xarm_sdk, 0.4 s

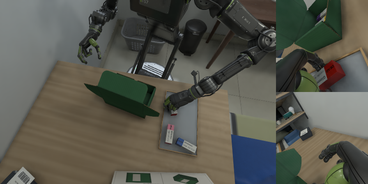R 439 -164 182, 55 69 -47, 78 -63 -1, 57, tips 15 11 124, 23 82 126, 6 83 125, -10 41 66, -22 39 60. L 408 300 27, 21 1 -98, -55 83 -11, 46, tips 15 -17 124, 24 -77 126, 7 -78 126, -10 -40 66, -21 -39 60. Base. Camera 778 271 798, -41 -20 -89, -48 88 2
right.set_servo_cartesian([439.2, -164.2, 181.6, -179.2, -62.1, 50.4])
right.set_gripper_position(504)
right.move_thumb(14.6, 10.7, 124.2)
right.move_index(23.2, 82.4, 125.7)
right.move_middle(6.3, 82.8, 125.2)
right.move_ring(-10.3, 40.6, 66.0)
right.move_little(-21.6, 38.9, 59.7)
left.set_servo_cartesian([407.7, 299.7, 27.3, -173.5, 10.0, -145.1])
left.set_gripper_position(407)
left.move_thumb(15.1, -16.5, 124.4)
left.move_index(23.9, -77.3, 125.8)
left.move_middle(6.6, -77.6, 125.8)
left.move_ring(-9.6, -40.2, 66.2)
left.move_little(-21.1, -39.0, 59.6)
base.move(0.0, 0.0, 0.0)

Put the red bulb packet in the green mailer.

right.set_servo_cartesian([439.2, -164.2, 181.5, -179.2, -62.1, 50.4])
right.set_gripper_position(501)
right.move_thumb(14.7, 10.9, 125.0)
right.move_index(23.2, 82.5, 125.7)
right.move_middle(6.2, 82.5, 125.3)
right.move_little(-21.4, 38.9, 59.9)
left.set_servo_cartesian([407.7, 299.6, 27.6, -173.5, 10.0, -145.1])
left.set_gripper_position(127)
left.move_thumb(15.4, -22.4, 124.4)
left.move_index(23.9, -64.6, 125.8)
left.move_middle(6.6, -66.7, 125.9)
left.move_little(-20.9, -39.0, 59.7)
base.move(0.2, 0.1, 0.0)
